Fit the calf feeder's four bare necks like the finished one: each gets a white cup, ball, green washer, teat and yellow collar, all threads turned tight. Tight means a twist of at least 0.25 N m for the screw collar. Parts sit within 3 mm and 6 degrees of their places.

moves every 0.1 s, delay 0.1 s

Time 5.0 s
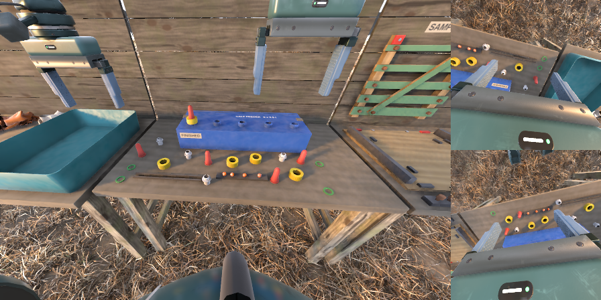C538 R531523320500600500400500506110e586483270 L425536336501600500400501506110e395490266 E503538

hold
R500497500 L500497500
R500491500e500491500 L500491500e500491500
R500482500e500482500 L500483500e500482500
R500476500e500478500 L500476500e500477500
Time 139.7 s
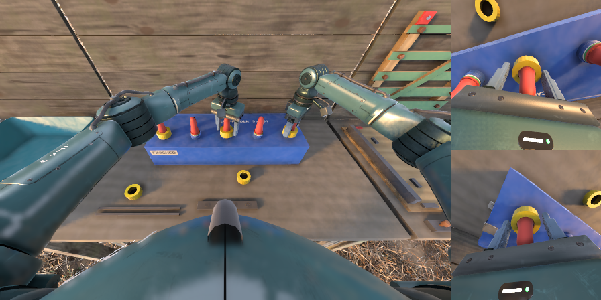C548 R569603366500600501438501422065e600551298 L504603366500600500407500537065e452547311 E500548

R500501500501445500500 L500501500500444500500
R500500500501445500500 L500500500500445499500
R500500500500445499500e501495499 L500500500501445500500
R500500500501445499500 L500500500501444500500
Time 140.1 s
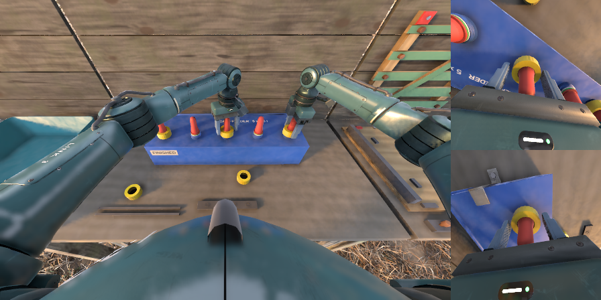C548 R569603366499600500515500401065e600550297 L504603366500600500410500457065e453548310 E500548

R500500500501445500500 L500500500501444500500e501499500
R501500500500445500500 L500500500501445499500
R501500500500445499500 L501500500501445499500
R500500500500445499500 L500501499500444499500
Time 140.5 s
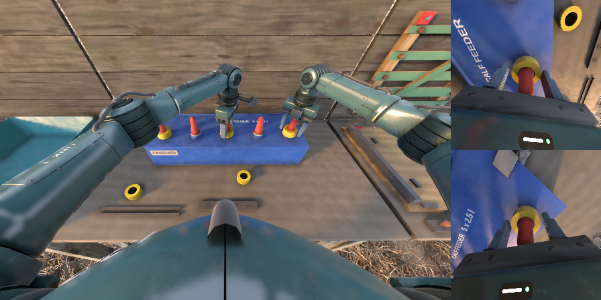C548 R569603366499600500583501444065e600549298 L504603366499600500471500404065e453548310 E500548

R500500500500449500500 L500500499500448500500
R500500500500467500500e501497499 L500499500501467500500
hold
hold
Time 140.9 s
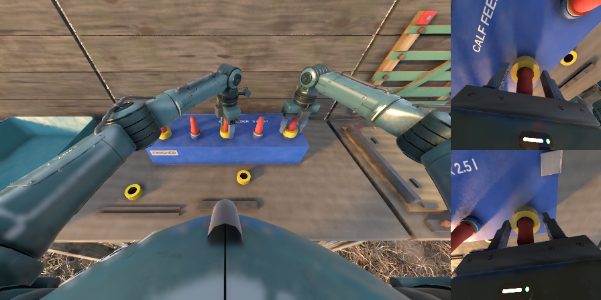C548 R569604366500600499600500509065e600548298 L504603366500600500539500408065e453550310 E500548

hold
R500500500500510501485 L500501500499510500484e501495501
R500500500500523501500 L500500500499523500500
R500500500500537500500 L500499500500538500500
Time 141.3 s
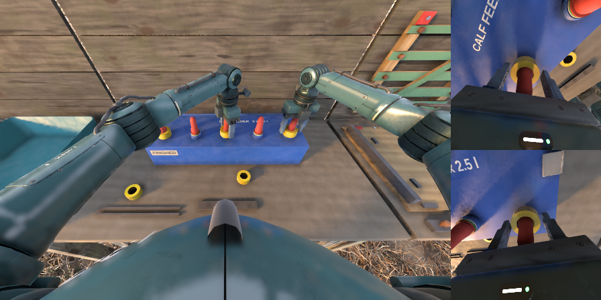C548 R569603366500600500600501505062e600548298 L504604366500600500535500406061e453549310 E500548

R500500500500549500500 L500500500500549500500
R500500500500554500500e501500499 L500500500499554501500
R501500500499555500500 L500500500499556501500
R501500500499555500500 L500500500499556500500
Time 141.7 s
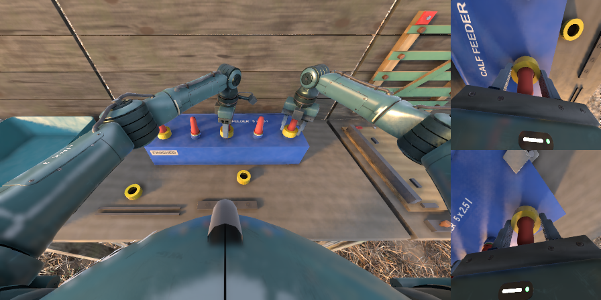C548 R569603366500600501582501443054e600549298 L504603366500600500470500405054e453549310 E500548

R501500500499556500500 L500500500499556500500
R501500500499556500500 L500500501499555501500e502494501
R501500500499553500500 L501500501499553501500
R501500500499540500500 L501500501500540501500
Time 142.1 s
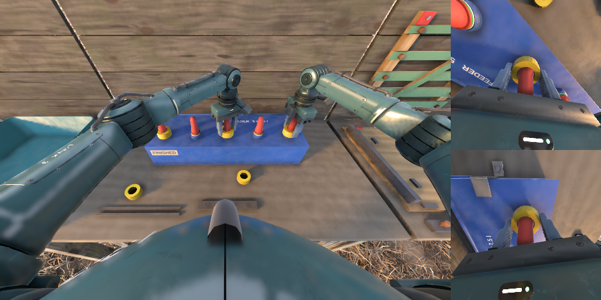C548 R569604366500600501513501401054e600550297 L504604366500600500409500458054e452548311 E500548

R501500500499527500500e499499501 L501500501500527501500
R500500500499520501500 L501500501500520501500
R501500500499518501500 L501500501500518501500
R501500500499518501500 L501500501500518501500
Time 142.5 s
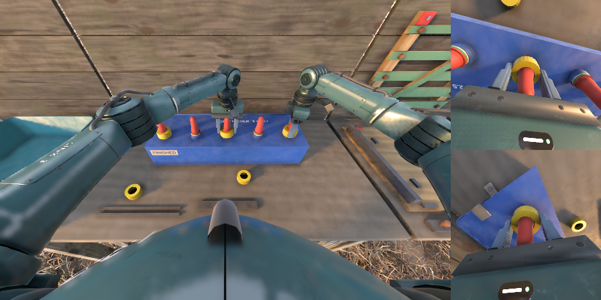C548 R569604366500600501467501406054e600551298 L504604366500600500400500504054e452547311 E500548

R501500500499521500500 L501500501500521501500
R501500500499534500500 L501500501500534501500
R501500500499547501500e499500501 L501500501500547501500
R501500500499553501500 L502500501500554500500
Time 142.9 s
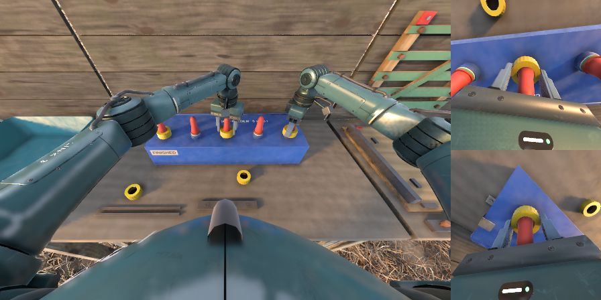C548 R569604366501600501435501424054e600552298 L503604366500600500409500540054e453547311 E500548

R501500500499555501500 L502500501500556500500e500496500
R500501500499555501500 L502500501500556500500
R500501500499553501500 L502500501500553500500
R500500500500541501500 L502500500500540500500
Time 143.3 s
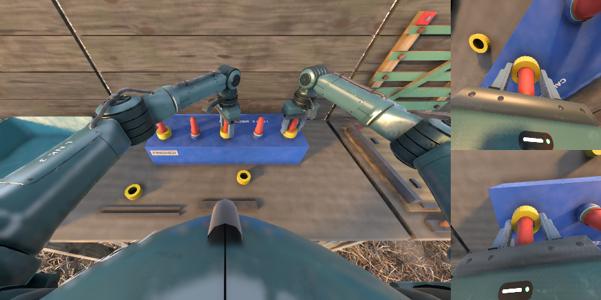C548 R569604366501600500400501494054e599553298 L503604366500600500466500594054e452547311 E500548

R500500500500527501500 L502500500500527500500
R500500500500519501500 L502500500500520500500
R500500500500518501500 L502500500500518500500
R500500500500518501500 L502500500500518500500
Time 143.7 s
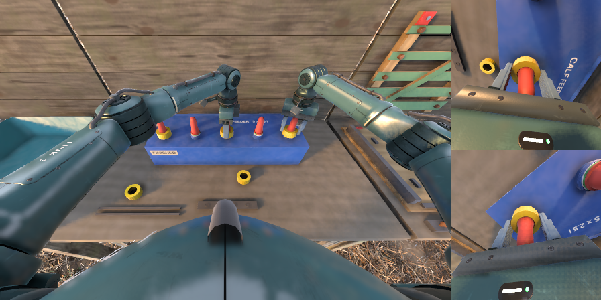C548 R569604366501600500409501541054e599554298 L503604366500600500513500599054e452547311 E500548

R500500500500521501500e502498499 L502500500499521500500
R500500500500533501500 L502500500499534500500e502496500
R500500500500547501500 L502500500499548500500
R500500500500554501500 L502500500499554500500
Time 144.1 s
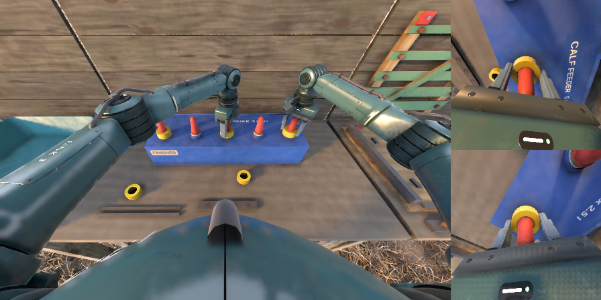C548 R569604366501600499429501571054e599553298 L503604366500600500548500588054e452546311 E500548

R500500500500555501500 L502500499499555500500
R500500500500555501500 L502500499499556501500
R500500500500555500500 L502500499499556501500e505496501
R500500500500555500500 L501500499499556501500
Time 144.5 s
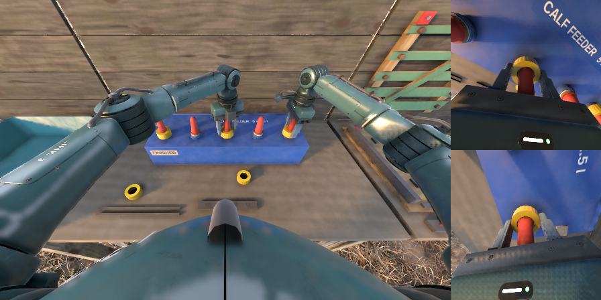C548 R569604366500600499503501600054e598556297 L504604366501600500597499525054e452546311 E500548

R500500500500552500500e499503500 L501499499499552501500
R500500500500533500500 L501499499500533501500
L501499499500512501500
hold
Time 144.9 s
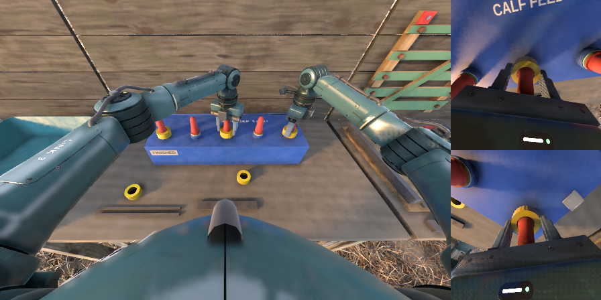C548 R569604366500600500566500575054e598558297 L504604366501600499591499458054e452545311 E500548

hold
R500500500500490500511 L501499499500489501511
R500500500500477500500 L501499499500477501500
R500500500500463500500 L500500500501462500500
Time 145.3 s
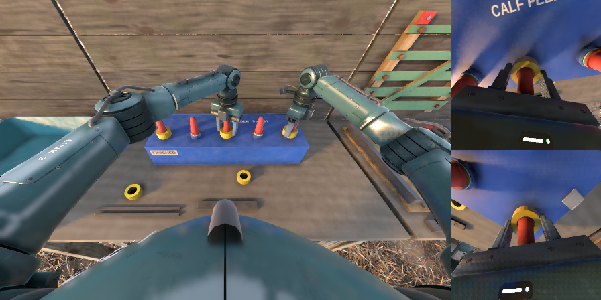C548 R569604366500600500562500578058e598558297 L504604366500600499592499461059e453545311 E500548

R500500500500451500500e503494499 L499501500501451500500
R500500500501446500500 L499500500501446500500
R500500500501445500500 L500500500501444500500e499498500
R501500500500445500500 L500500500500444500500
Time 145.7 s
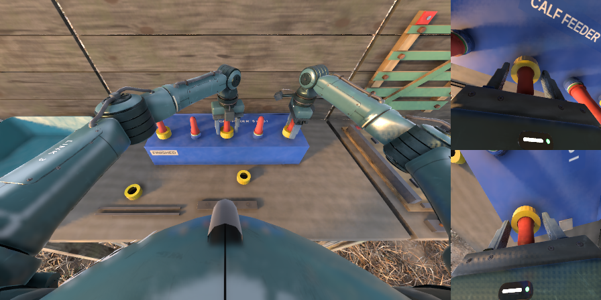C548 R569604366500600500501500600065e598556297 L504604366500600500596500526065e452546311 E500548

R500500500500444500500 L500500501500444499500
R500500500501445499500 L500500500501444499500
R500500500501445499500e502495500 L500500500501444500500
R500500500500444500500 L500500500500444500500
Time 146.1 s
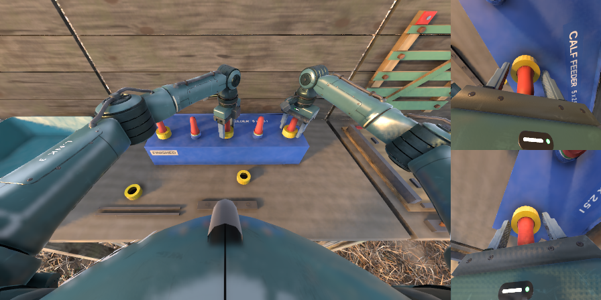C548 R569604366500600500427500569065e599555297 L504604366501600500545500589065e452546311 E500548

R501500500500444500500 L500500500500445499500e499499500
R500500500500445500500 L500500500501445499500
R500500500501445499500 L500500500501444500500
R500500500501445499500e502495500 L500500500500444500500
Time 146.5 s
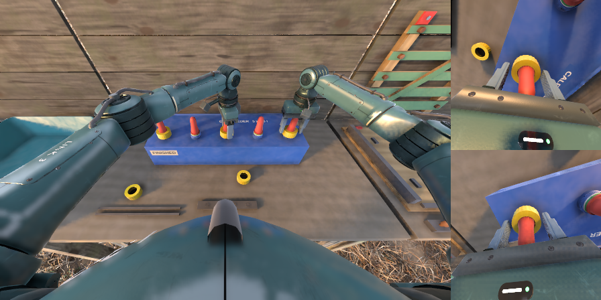C548 R569604366500600500400500493065e599553298 L504604366501600501465500594065e452547311 E500548

R500500500500445500500 L500500500500444500500
R499500500500444500500 L500500500501444499500e500501501
R499500500501444500500 L500500500501445499500
R500500500501445500500 L500500500501444500500
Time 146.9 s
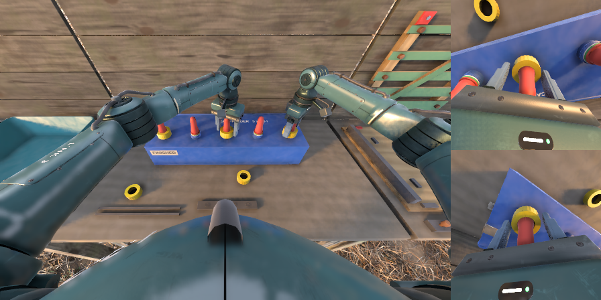C548 R569604366500600500437500422065e600551298 L504604366500600500407500537065e452548311 E500548

R501500500500445499500 L500500500500444500500e501499499
R501500500500445499500e500496501 L500500500500445499500
R499500500500444500500 L500500500501444499500
R500500500501445500500 L500500499501444500500
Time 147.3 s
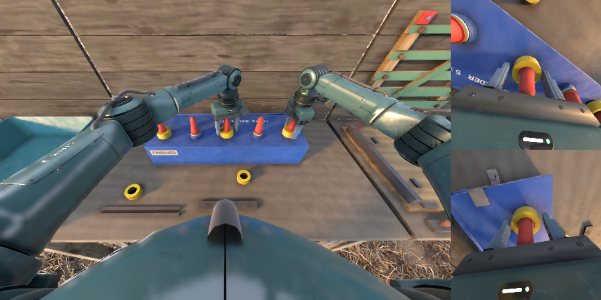C548 R569604366500600500515500401065e600550298 L504604366500600500410500456065e453547311 E500548

R500500500501445500500e502496499 L500500500501445500500
R500500500501445500500 L501500500501445499500
R500499500500445500500 L500500500500444499500
R500500500500445499500 L500500500500444499500
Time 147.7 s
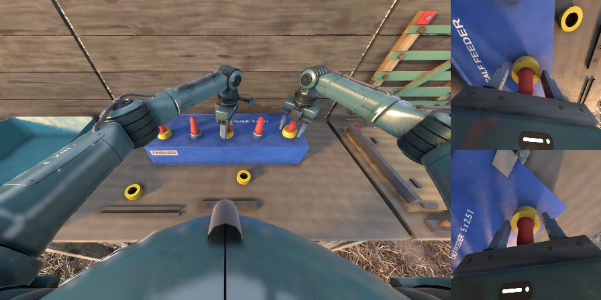C548 R569604366499600500583501444065e600549298 L504604366500600500471500404065e453549310 E500548

R500500500501448500500 L500500500501449500500e500501500
R500500500501467500500 L500500500501468500500
L500500500500488500500
hold
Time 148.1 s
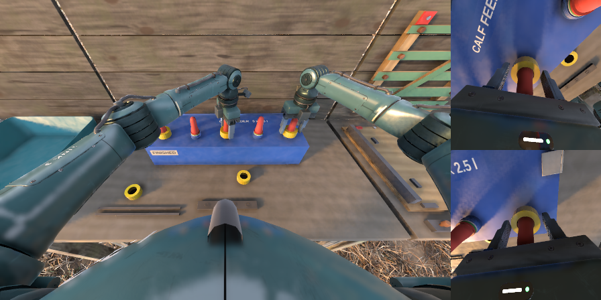C548 R569604366499600500600501509065e600549298 L504604366500600500539500408065e453550310 E500548

R500500500500500500500
hold
R500500500500502500484 L500500500500502500484
R500501500500511500500 L500500500500511500500
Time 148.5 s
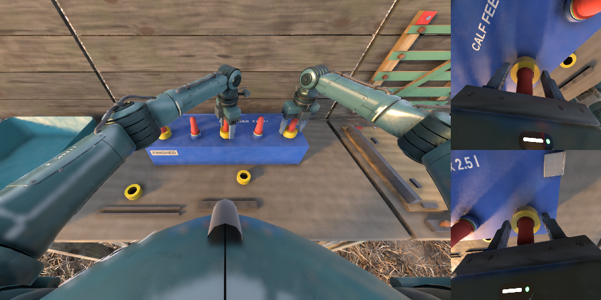C548 R569604366500600500599500511065e600549298 L504604366500600500540500409065e454550310 E500548

R500501500499522500500e499498501 L500500500500522500500
R500500500499536500500 L499500500500537500500
R500500500500548500500 L500500500499549501500
R500500500500554500500 L500500500499554501500e501494501
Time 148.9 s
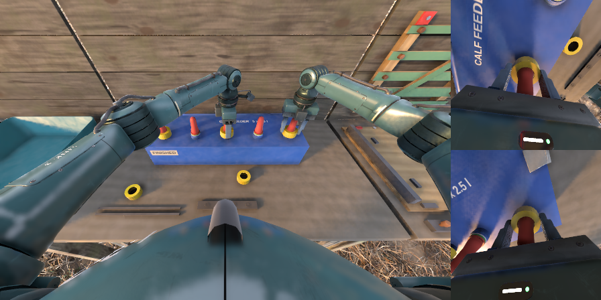C548 R569604366500600500595500470055e600548298 L504604366500600500500500400054e453550310 E500548

R500500500499556501500 L500500500499555500500
R500500500499556501500 L500500500499556500500
R500500500499555500500e500500499 L500500501499556501500
R500500500500555500500 L500500501499556501500
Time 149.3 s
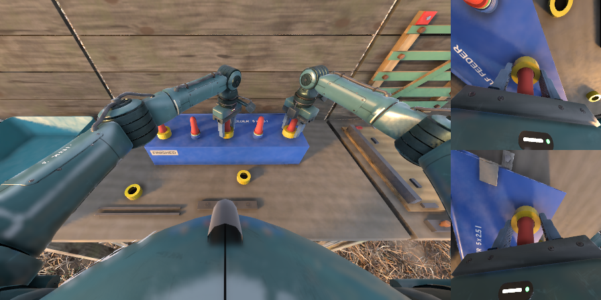C548 R569604366500600500543500409054e600550298 L504604366500600500426500432054e452548311 E500548

R500500500499555500500 L500500501499556501500
R500500500499556501500 L501500501500556501500
R500500500500553501500e500500501 L501500501500553501500
R500500500499540501500 L501500501500540501500
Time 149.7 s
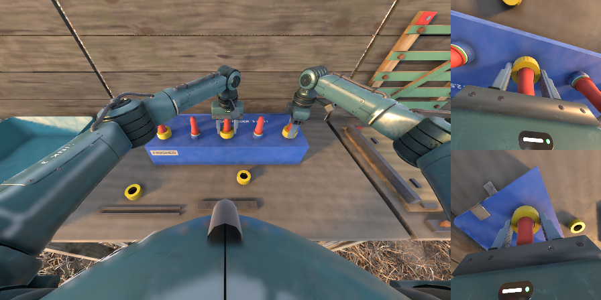C548 R569604366500600501463501407054e600551298 L504604365500600500400500508054e452548311 E500548

R500500500499526501500 L501500501500526501500
R500500500499520500500 L502500501500520501500e503495500
R500500500499519500500 L502500501500519500500
R500500500500518501500 L502500501501518500500
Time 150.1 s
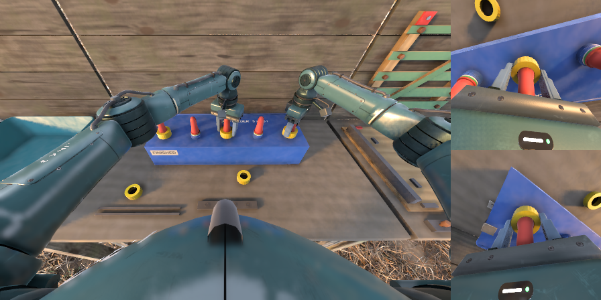C548 R569604366501600501429501429054e600551298 L503604365500600500412500547054e452548311 E500548

R500500500500518501500 L502500501501518500500
R501500500499518501500 L502500501500519500500
R500500500499518501500 L502500501500519500500
R500500500499518501500 L502500501501518500500
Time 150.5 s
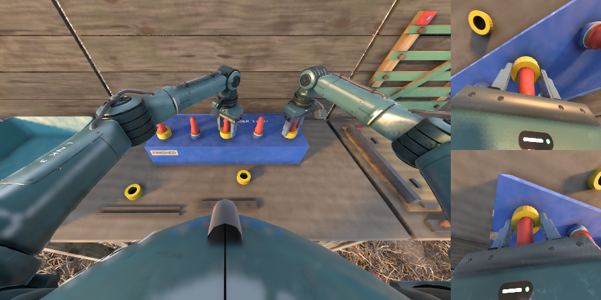C548 R569604366501600501413501451054e600552298 L503604366500600500428500569054e452547311 E500548

R500500500500518501500 L502500501501518500500
R500500500500518501500 L502500501500518500500
R500500500500521501500 L502500501500521500500
R500500500499534501500 L502500501500534500500
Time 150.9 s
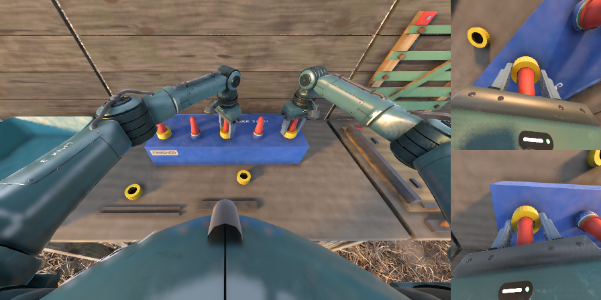C548 R569604366501600501403501477054e599552298 L503604366500600500450500586054e452547311 E500548

R500500500499547501500e499501500 L502500501500548499500e499496501
R500500500500553501500 L503500500500554499500
R500500500500555501500 L503500500499555500500
R500500500500556501500 L503500500499556500500
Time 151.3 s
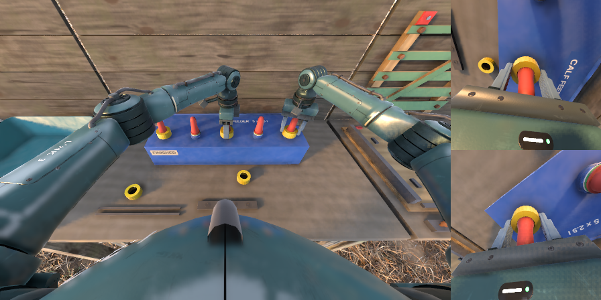C548 R569604366501600500410501544054e599553298 L503605366500600500517500599054e452546311 E500548

R500500500500555501500e500502499 L502500500499556500500
R500500500500555501500 L502500499499556500500
R500500500500555501500 L502500499499556501500
R500500500500556501500 L502500499499556501500e503496500
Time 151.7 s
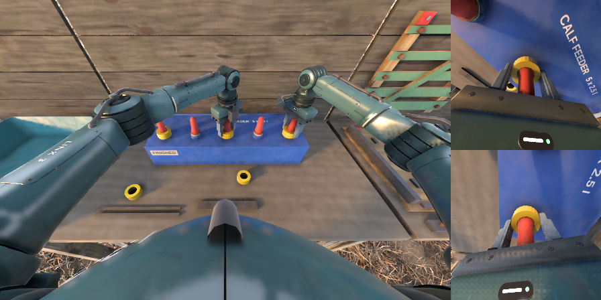C548 R569605366501600499472501596054e598555298 L503605366501600501584499554054e452546311 E500548

R500500500500553501500 L502500499499553501500
R500500500500540500500 L502499499499540501500
R500500500500526500500 L501499499499527501500
R500500500500520500500 L501499499499520501500
